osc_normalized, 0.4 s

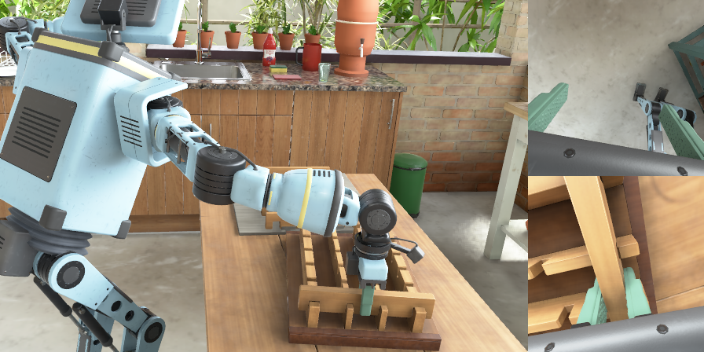R 83 -831 68, 0 -1 -100, -79 -61 0, 20. L 408 438 238, 0 0 -100, 0 -100 0, 110. Base. Camera -777 -1239 706, 73 58 -37, 64 -77 5

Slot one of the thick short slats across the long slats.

[-0.008, 0.016, -0.022, 0.000, 0.000, 0.000, 1.00, 0.000, 0.000, 0.000, 0.000, 0.000, 0.000, -1.00, 0.000, 0.000, 0.000]
